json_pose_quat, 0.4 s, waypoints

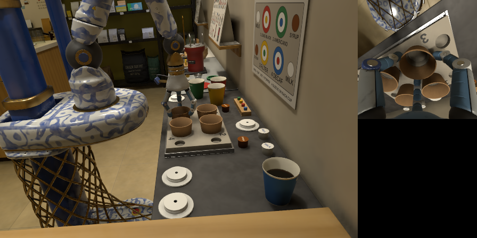R 349 64 74, 0 0 -100, 87 50 0, 72, tips 0 -43 147, 39 21 146, -39 22 146. Base. Camera 369 -808 453, -3 90 -43, 100 -1 -9
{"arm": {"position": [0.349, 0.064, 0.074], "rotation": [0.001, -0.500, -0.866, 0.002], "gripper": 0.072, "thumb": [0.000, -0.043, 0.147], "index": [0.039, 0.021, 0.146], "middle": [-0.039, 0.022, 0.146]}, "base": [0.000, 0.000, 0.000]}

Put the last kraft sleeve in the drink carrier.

{"arm": {"position": [0.350, 0.065, 0.075], "rotation": [-0.002, -0.500, -0.866, -0.001], "gripper": 0.076, "thumb": [0.000, -0.046, 0.146], "index": [0.041, 0.023, 0.147], "middle": [-0.041, 0.023, 0.146]}}
